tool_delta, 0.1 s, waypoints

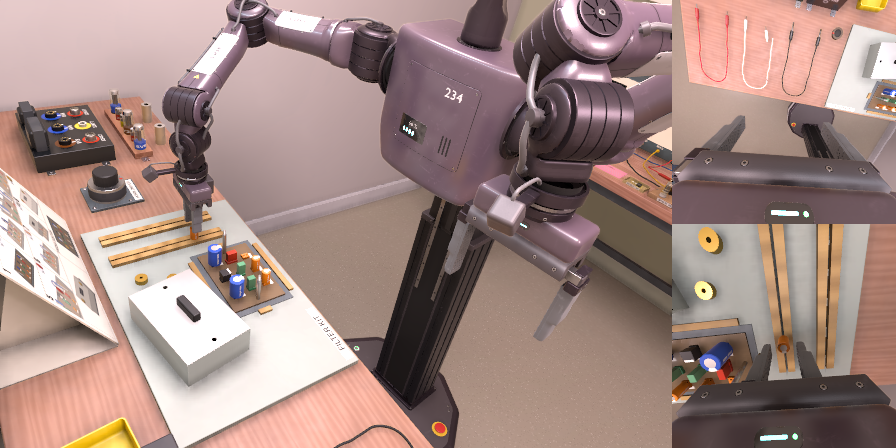R -230 721 928, 0 100 0, -56 0 83, 35. L 232 360 398, 0 100 0, -66 0 75, 110. Base. Camera 789, 8 59 80, 99 -14 0

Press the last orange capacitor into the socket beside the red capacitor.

R498499522500500499500 L500499500500500500500 B500500500
